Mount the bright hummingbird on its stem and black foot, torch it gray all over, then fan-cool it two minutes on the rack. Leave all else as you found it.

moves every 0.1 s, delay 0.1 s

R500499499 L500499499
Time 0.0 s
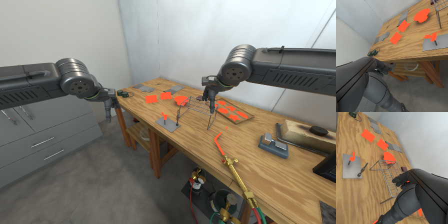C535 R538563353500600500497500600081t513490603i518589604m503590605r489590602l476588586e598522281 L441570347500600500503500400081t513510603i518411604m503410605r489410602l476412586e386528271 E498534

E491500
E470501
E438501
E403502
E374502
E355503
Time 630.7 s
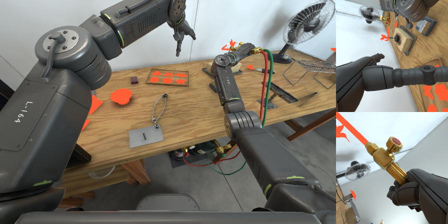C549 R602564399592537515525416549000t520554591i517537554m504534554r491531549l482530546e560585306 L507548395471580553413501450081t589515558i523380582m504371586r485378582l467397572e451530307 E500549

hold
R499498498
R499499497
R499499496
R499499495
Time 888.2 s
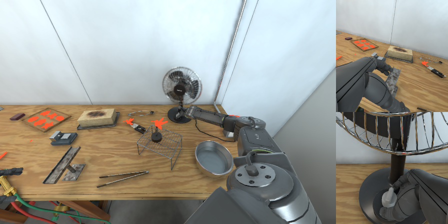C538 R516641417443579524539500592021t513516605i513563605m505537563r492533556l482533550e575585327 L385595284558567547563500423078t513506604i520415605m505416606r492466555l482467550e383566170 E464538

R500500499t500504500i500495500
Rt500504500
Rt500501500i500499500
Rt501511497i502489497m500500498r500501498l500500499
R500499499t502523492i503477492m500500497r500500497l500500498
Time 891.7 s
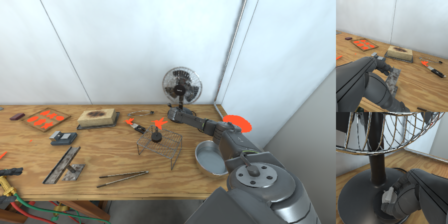C538 R516641417477579557593500538013t514522604i514558605m505538553r491536547l482535543e558595330 L385595283558567547563500423078t513506604i520415605m505416606r492466555l482467550e383566170 E464538

R496499497500516500500e475459523
R497499497499517500500e470455523
R499499498499518500500t502528487r500501500e467459518
R500498498499515500500e471470513
hold
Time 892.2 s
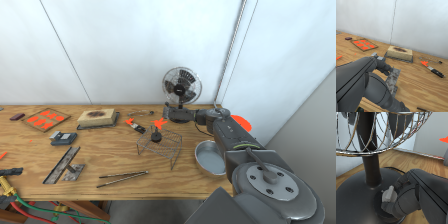C538 R515641417490579561599500517012t515524604i514560606m505538553r491536547l482535543e548582337 L385595284557567547563500423078t513506604i520415605m505416606r492466555l482467550e382566170 E464538

hold
hold
Rt502529487i504464483
hold
hold
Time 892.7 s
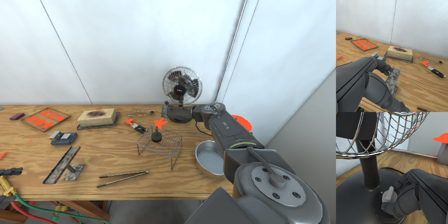C538 R516641417494579561599500511012t514523604i514559606m505538553r491536547l482535543e544577339 L385595283558567547563500423078t513506604i520415605m505416606r492466555l482467550e383566169 E464538

hold
hold
hold
hold
hold
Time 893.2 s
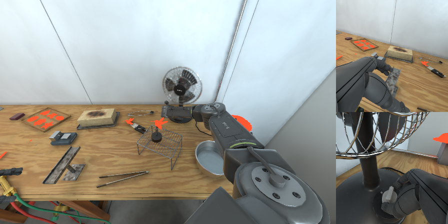C538 R516641417494579561599500511012t514523604i514559606m505538553r491536547l482535543e544577339 L385595283558567547563500423078t513506604i520415605m505416606r492466555l482467550e383566169 E464538

hold
hold
hold
hold
R500499499500500500500
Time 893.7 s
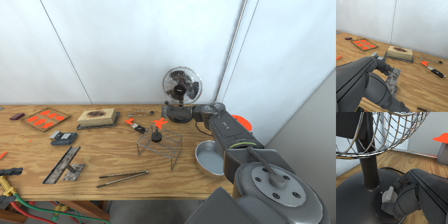C538 R516641417494579561599500511013t514523604i514559606m505538553r491536547l482535543e544577339 L385595283558567547563500423078t513506604i520415605m505416606r492466555l482467550e383566169 E464538

hold
hold
R500499498
hold
R501499499500500500500
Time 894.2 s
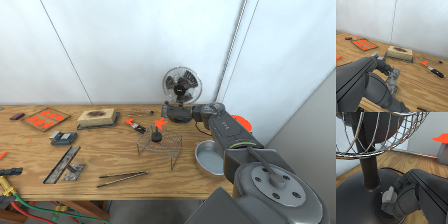C538 R516641417494579561599499510013t514523604i514559606m505538553r491536547l482535543e544578339 L385595283558567547563500423078t513506604i520415605m505416606r492466555l482467550e383566170 E464538

hold
hold
R500499499t504531486i505466483
Rt502521493i502477491
Rt501505499i501494499
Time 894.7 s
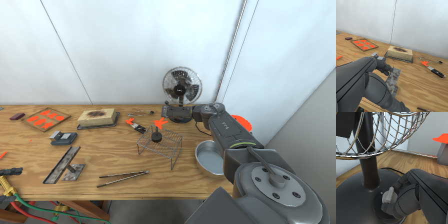C538 R516641417494579561599499510013t514522604i513558605m505538553r491536547l482535543e544578339 L385595283558567547563500423078t513506604i520415605m505416606r492466555l482467550e383566170 E464538

Rt500499500i501501500
Rt500499500i501501500
Rt500499500i501501500
Rt500498500i501501500
Rt500492500i500506500m500499502r500500501l500500501
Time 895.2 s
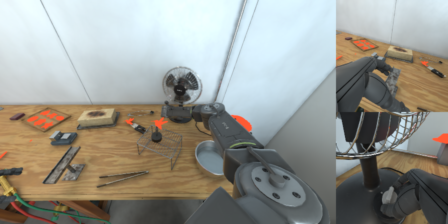C538 R516641417494579561599499510017t514520604i515561606m505538553r491536547l482535543e544578339 L385595284558567547563500423078t513506604i520415605m505416606r492466555l482467550e383566170 E464538

Rt500490500i499510500m500499506r500500503l500499503
Rt499492500i498506500m500499506r500499503l500499502
Rt499496500i498501500m500500505r500498505l501498504
Rt499499500m500500504r500498504l500500503
Rm500500503r500500503
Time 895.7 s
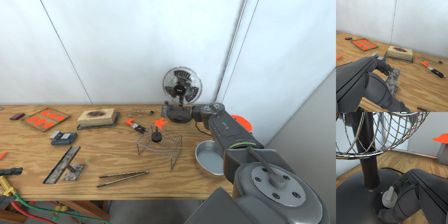C538 R516641417494579561599499510030t513510604i513569606m505536560r491534552l482533547e544578339 L385595284558567547563500423078t513506604i520415605m505416606r492466555l482467550e383566170 E464538

Rr500500502l500500501
Rr500500502l500500501
hold
hold
Rl501500501
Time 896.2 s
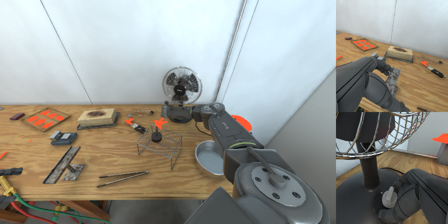C538 R516641417494579561599499510029t513510604i512568606m505536562r492534555l481534549e544578339 L385595284558567547563500423078t513506604i520415605m505416606r492466555l482467550e383566170 E464538

R501499499500498500500
R500499498500495501500
R501499498500490501500l500499500
R501498498500485501500
R503498499500480500500
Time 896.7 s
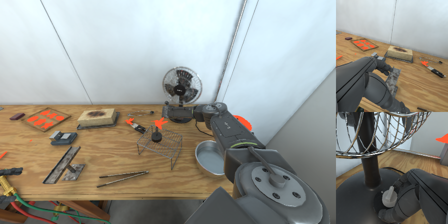C538 R516641417490579561599500516029t513510604i512568606m505536562r492534555l482533550e546577339 L385595284558567547563500422078t513506604i520415605m505416606r492466555l482467550e383566170 E464538

R503497499500478500500
R503498499500477500500
R504498499500476500500
R505497498500476500500
R508497496500476500500
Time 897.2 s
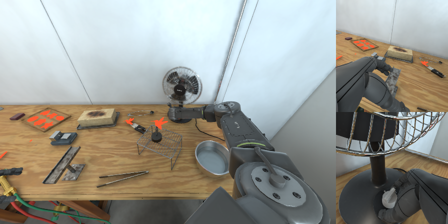C538 R516640417473579555590500544029t513510604i512568606m505536562r492534555l482533550e557575338 L385595284558567547563500422078t513506604i520415605m505416606r492466555l482467550e383566170 E464538

R510496494500476501500e533489490
R511496493500476501500
R512496492500476501500
R515495493500477500500
R519495493500477500500
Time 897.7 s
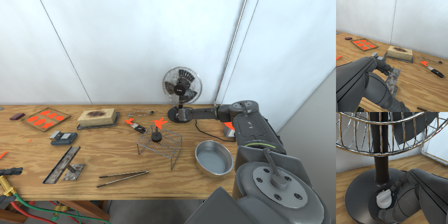C538 R519639415457579544572500570029t513510604i512568606m505536562r492534555l482533550e569571334 L385595284558567547563500422078t513506604i520415605m505416606r492466555l482467550e383566170 E464538

R523493494500477500500
R527491493500476500500
R531488492500477501500
R537484489501480501500
R544479485501486501500
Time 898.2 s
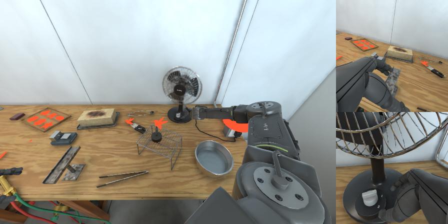C538 R528636412446579529547500588029t513510604i512568606m505536562r492534555l482533550e581568327 L385595284558567547563500422078t513506604i520415605m505416606r492466555l482467550e382566170 E464538

R545477482
R540478483
R530483486
R518490491
hold
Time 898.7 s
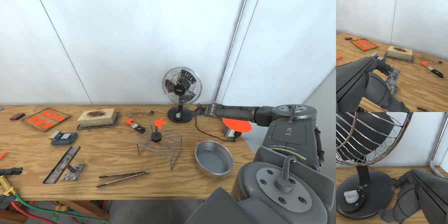C538 R542629406443579524539500592029t513510604i512568606m505536562r492534555l482533550e594564317 L385595284558567547563500422078t513506604i520415605m505416606r492466555l482467550e382566170 E464538

R503498498
hold
hold
hold
hold
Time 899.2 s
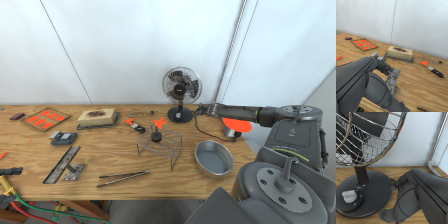C538 R544628406443579524539500592029t513510604i512568606m505536562r492534555l482533550e595563315 L385595284558567547563500423078t513506604i520415605m505416606r492466555l482467550e382566170 E464538

hold
hold
hold
hold
hold
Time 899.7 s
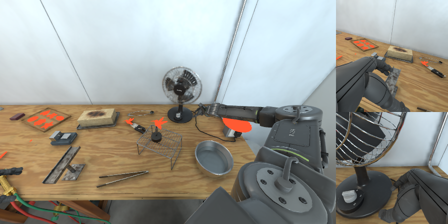C538 R544628406443579524539500592029t513510604i512568606m505536562r492534555l482533550e595563315 L385595284558567547563500423078t513506604i520415605m505416606r492466555l482467550e382566170 E464538

hold
hold
hold
hold
hold
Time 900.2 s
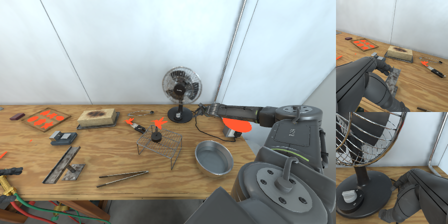C538 R544628406443579524539500592029t513510604i512568606m505536562r492534555l482533550e595563315 L385595284558567547563500423078t513506604i520415605m505416606r492466555l482467550e382566170 E464538

hold
hold
hold
hold
hold
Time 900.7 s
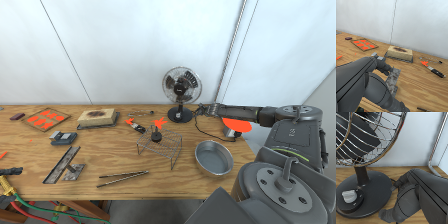C538 R544628406443579524539500592029t513510604i512568606m505536562r492534555l482533550e595563315 L385595284558567547563500423078t513506604i520415605m505416606r492466555l482467550e382566170 E464538

hold
hold
hold
hold
hold
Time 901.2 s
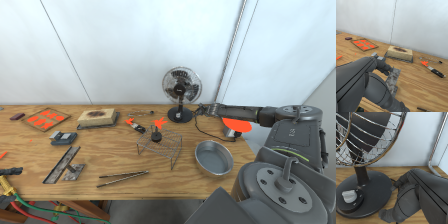C538 R544628406443579524539500592029t513510604i512568606m505536562r492534555l482533550e595563315 L385595284558567547563500423078t513506604i520415605m505416606r492466555l482467550e382566170 E464538

hold
hold
hold
hold
hold
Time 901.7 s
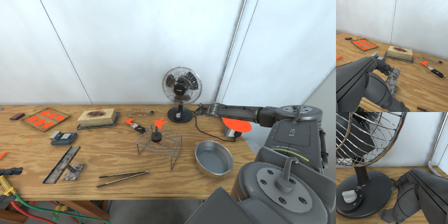C538 R544628406443579524539500592029t513510604i512568606m505536562r492534555l482533550e595563315 L385595284558567547563500423078t513506604i520415605m505416606r492466555l482467550e382566170 E464538

hold
hold
hold
hold
hold
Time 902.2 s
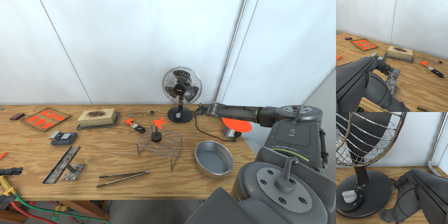C538 R544628406443579524539500592029t513510604i512568606m505536562r492534555l482533550e595563315 L385595284558567547563500423078t513506604i520415605m505416606r492466555l482467550e382566170 E464538

hold
hold
hold
hold
hold
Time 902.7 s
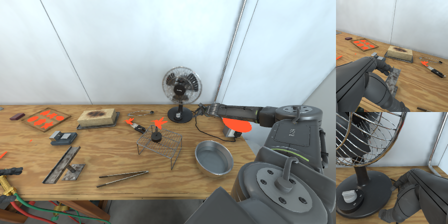C538 R544628406443579524539500592029t513510604i512568606m505536562r492534555l482533550e595563315 L385595284558567547563500423078t513506604i520415605m505416606r492466555l482467550e382566170 E464538

hold
hold
hold
hold
hold
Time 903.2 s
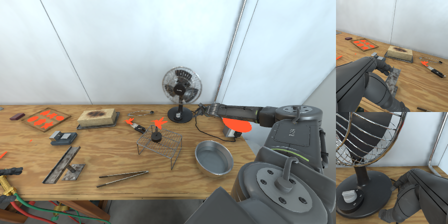C538 R544628406443579524539500592029t513510604i512568606m505536562r492534555l482533550e595563315 L385595284558567547563500423078t513506604i520415605m505416606r492466555l482467550e382566170 E464538

hold
hold
hold
hold
hold
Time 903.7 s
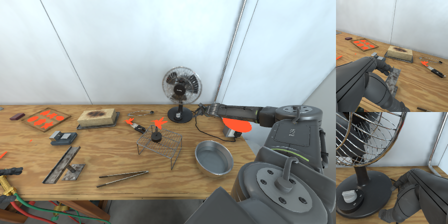C538 R544628406443579524539500592029t513510604i512568606m505536562r492534555l482533550e595563315 L385595284558567547563500423078t513506604i520415605m505416606r492466555l482467550e382566170 E464538

hold
hold
hold
hold
hold
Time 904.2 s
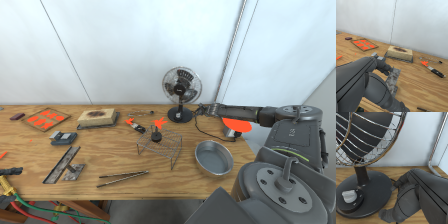C538 R544628406443579524539500592029t513510604i512568606m505536562r492534555l482533550e595563315 L385595284558567547563500423078t513506604i520415605m505416606r492466555l482467550e382566170 E464538

hold
hold
hold
hold
hold
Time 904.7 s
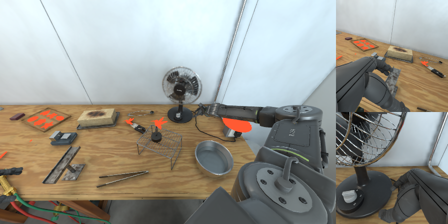C538 R544628406443579524539500592029t513510604i512568606m505536562r492534555l482533550e595563315 L385595284558567547563500423078t513506604i520415605m505416606r492466555l482467550e382566170 E464538

hold
hold
hold
hold
hold
